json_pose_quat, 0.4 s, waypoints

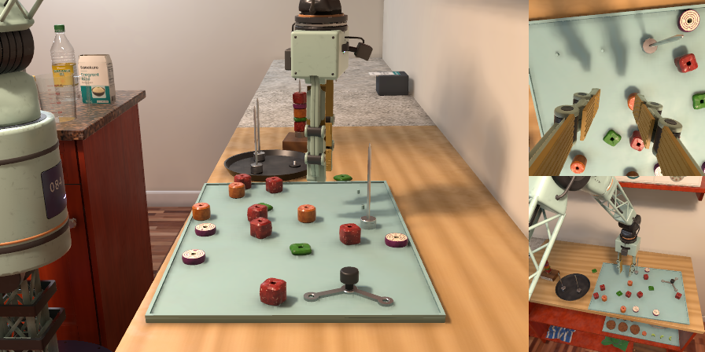R 771 -315 987, -1 2 -100, -21 -98 -1, 55. Base. Camera 745 -1412 1308, -7 95 -30, 100 6 -3
{"arm": {"position": [0.771, -0.315, 0.987], "rotation": [0.008, -0.994, 0.106, 0.006], "gripper": 0.055}, "base": [0.000, 0.000, 0.000]}

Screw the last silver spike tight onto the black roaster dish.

{"arm": {"position": [0.805, -0.382, 0.962], "rotation": [0.000, -1.000, 0.001, -0.002]}}
